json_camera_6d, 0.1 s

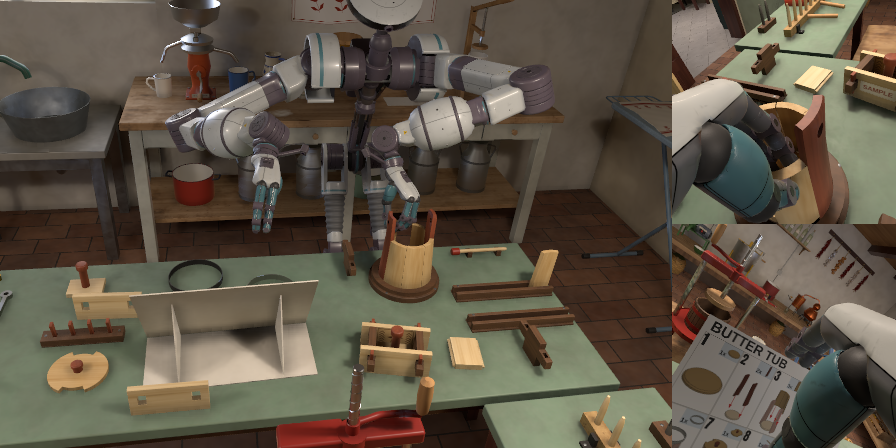R -176 -7 1502, -11 98 15, 3 15 -99, 119, tips 21 -14 152, 30 130 154, 6 130 155. L 168 1 1774, -28 92 27, -79 -38 48, 7, tips 22 -43 152, 33 -72 154, 9 -70 154. Base. Camera 1121, 5 -84 -54
{"right": {"position": [-0.176, -0.007, 1.502], "rotation": [0.993, 0.106, 0.046, 0.030, 0.150, -0.988], "gripper": 0.119, "thumb": [0.021, -0.014, 0.152], "index": [0.030, 0.130, 0.154], "middle": [0.006, 0.130, 0.155]}, "left": {"position": [0.168, 0.001, 1.774], "rotation": [-0.546, 0.085, -0.834, -0.791, -0.380, 0.479], "gripper": 0.007, "thumb": [0.022, -0.043, 0.152], "index": [0.033, -0.072, 0.154], "middle": [0.009, -0.070, 0.154]}, "base": [0.000, 0.000, 0.000]}

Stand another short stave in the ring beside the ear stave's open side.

{"right": {"position": [-0.176, -0.006, 1.503], "rotation": [0.993, 0.106, 0.046, 0.030, 0.151, -0.988], "gripper": 0.119, "thumb": [0.021, -0.014, 0.152], "index": [0.030, 0.130, 0.154], "middle": [0.006, 0.130, 0.155]}, "left": {"position": [0.168, 0.007, 1.778], "rotation": [-0.539, 0.088, -0.837, -0.797, -0.376, 0.473], "gripper": 0.000, "thumb": [0.024, -0.064, 0.145], "index": [0.032, -0.062, 0.150], "middle": [0.008, -0.060, 0.150]}, "base": [0.000, 0.000, 0.000]}
